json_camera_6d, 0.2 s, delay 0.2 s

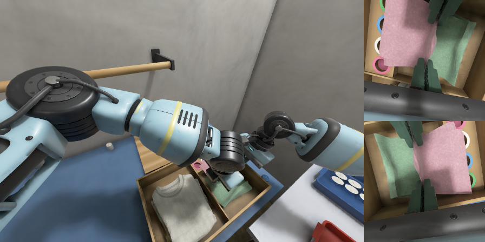R 203 171 459, -37 78 51, -49 -62 61, 3. L 131 197 428, 16 62 77, 50 62 -61, 3. Base. Head 0 38. Camera 482, 0 -79 -61
{"right": {"position": [0.203, 0.171, 0.459], "rotation": [-0.789, 0.028, -0.614, -0.493, -0.625, 0.605], "gripper": 0.003}, "left": {"position": [0.131, 0.197, 0.428], "rotation": [0.851, -0.478, 0.216, 0.501, 0.618, -0.607], "gripper": 0.003}, "base": [0.000, 0.000, 0.000], "head": [0.001, 0.661]}

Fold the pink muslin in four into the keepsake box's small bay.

{"right": {"position": [0.222, 0.202, 0.442], "rotation": [-0.790, 0.025, -0.613, -0.493, -0.619, 0.611], "gripper": 0.003}, "left": {"position": [0.149, 0.227, 0.410], "rotation": [0.850, -0.481, 0.214, 0.501, 0.613, -0.612], "gripper": 0.006}, "base": [0.000, 0.000, 0.000], "head": [0.001, 0.663]}
